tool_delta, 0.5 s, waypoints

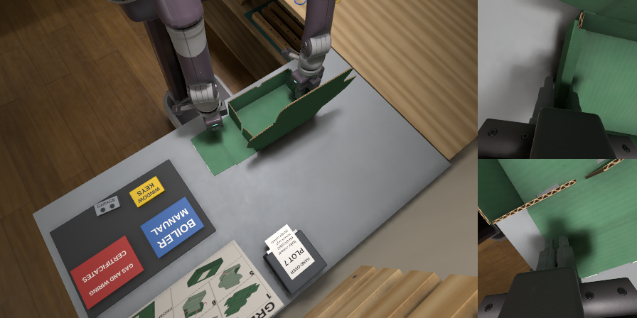R -56 751 390, 7 99 8, 29 6 -96, 8. L 236 758 512, 8 100 -5, -82 4 -57, 14. Base. Camera 1607, 3 94 34, 100 -3 0

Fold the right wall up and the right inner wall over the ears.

R460543481514534573492 L499500505503499499494 B500500500
